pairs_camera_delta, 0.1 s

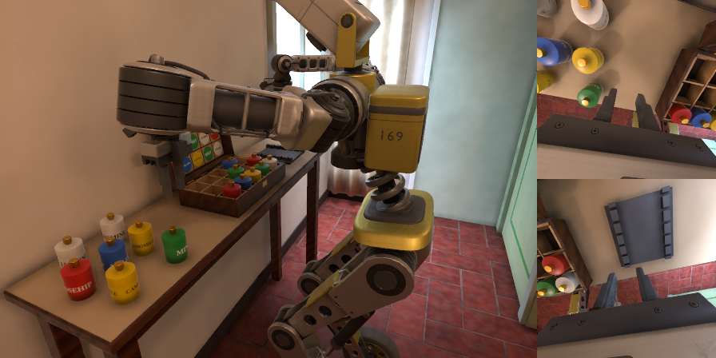R 53 -197 1228, 3 92 39, 44 -36 82, 34. L -218 19 781, 3 92 39, 44 -37 82, 34. Base. Camera 436, -3 -92 -39

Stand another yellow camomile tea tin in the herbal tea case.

R: position x=+0 y=+0 z=+0 | L: position x=-38 y=+24 z=-34 rotation rx=-0.3 ry=+0.0 rz=+0.1 | base forward=+0 left=+0 turn_left=+0.0
